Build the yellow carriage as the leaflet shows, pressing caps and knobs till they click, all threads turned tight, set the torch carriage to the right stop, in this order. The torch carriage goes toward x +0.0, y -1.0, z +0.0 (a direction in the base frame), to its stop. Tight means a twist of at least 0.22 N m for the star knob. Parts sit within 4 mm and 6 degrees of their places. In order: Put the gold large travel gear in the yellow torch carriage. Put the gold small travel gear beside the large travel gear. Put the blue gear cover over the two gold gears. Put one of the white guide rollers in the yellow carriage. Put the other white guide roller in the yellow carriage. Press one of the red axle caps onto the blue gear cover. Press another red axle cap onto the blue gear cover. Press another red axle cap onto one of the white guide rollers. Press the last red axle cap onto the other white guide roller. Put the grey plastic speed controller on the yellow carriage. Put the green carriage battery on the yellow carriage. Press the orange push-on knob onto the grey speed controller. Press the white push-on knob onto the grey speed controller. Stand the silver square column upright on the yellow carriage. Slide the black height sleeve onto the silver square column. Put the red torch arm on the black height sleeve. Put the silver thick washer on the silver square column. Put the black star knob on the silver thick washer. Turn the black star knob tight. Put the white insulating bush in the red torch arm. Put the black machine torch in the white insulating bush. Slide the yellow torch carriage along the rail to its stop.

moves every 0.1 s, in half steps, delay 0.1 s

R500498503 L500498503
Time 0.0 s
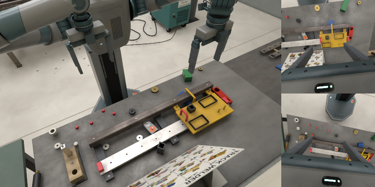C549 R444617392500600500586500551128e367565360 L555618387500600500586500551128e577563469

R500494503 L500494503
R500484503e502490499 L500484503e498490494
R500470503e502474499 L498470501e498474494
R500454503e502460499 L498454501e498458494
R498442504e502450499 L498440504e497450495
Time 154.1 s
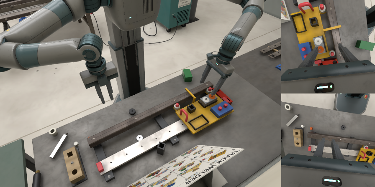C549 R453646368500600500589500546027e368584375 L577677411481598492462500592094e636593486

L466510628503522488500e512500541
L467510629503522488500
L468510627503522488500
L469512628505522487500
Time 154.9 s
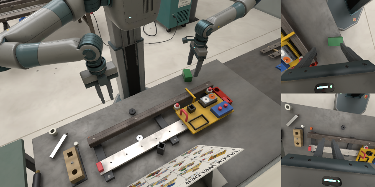C549 R453646368500600500589500546027e368584375 L566682453496600499487500599102e638598499

L492552530
L497534512
L499516506502502499500
L500504503
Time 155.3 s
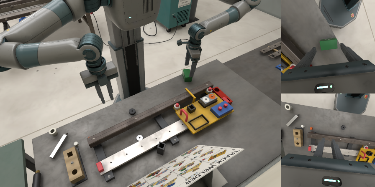C549 R453646368500600500589500546027e369584375 L564691460500600500493500600102e637604500

hold
hold
L498510504
L496522505498502501500
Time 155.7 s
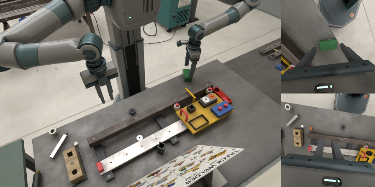C549 R453646368500600500589500546027e369584375 L564692460500600500493500600102e637604500

L496536505
L498542504
L500542503
L500534503e494512495
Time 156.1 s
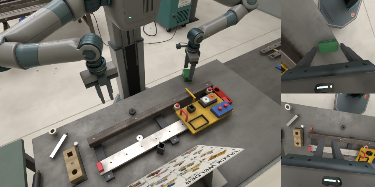C549 R453646368500600500589500546027e369584375 L564699461500600500494500600102e635608501

L498524501e495508493
L498514501
hold
hold
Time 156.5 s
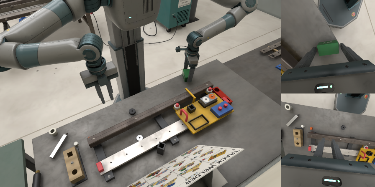C549 R453646368500600500589500546027e369584375 L564702461499600500494500600102e635609500

hold
L501500502500500500460
L501500502500500500460
L501500502500500500460
L501498502499500498490
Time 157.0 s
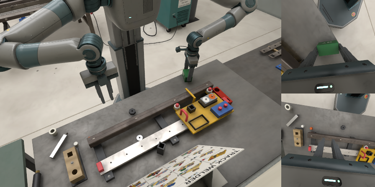C549 R453646368500600500589500546027e369584375 L564702461499600500494500600080e635609500

L500498503499500498490
L500498503500500500490
hold
hold
